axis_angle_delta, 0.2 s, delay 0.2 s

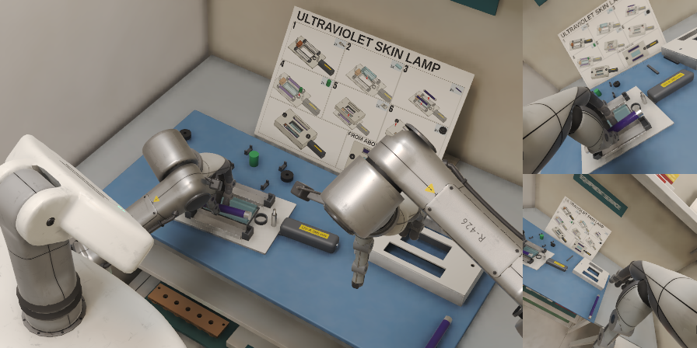R 488 -170 367, 0 0 -100, 100 0 0, 104, tips 9 -10 133, 25 112 135, 7 113 135, -11 113 131. L 633 242 79, 1 -10 -99, -98 -19 1, 10, tips 17 -39 134, 25 -65 135, 6 -65 134, -11 -46 61. Base. Camera -280 -513 1315, 58 42 -70, 60 -80 2

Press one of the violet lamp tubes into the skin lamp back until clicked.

right position: 0.0 0.1 0.0
left position: 0.1 -0.1 -0.2; rotation: -0.27 -0.84 0.47 0.5; gripper: 0.0; thumb: 0.0 -1.8 -0.7; index: -0.2 1.0 -0.4; middle: 0.0 0.8 -0.4; ring: 0.0 -0.1 0.0
base: 0.0 0.0 0.0
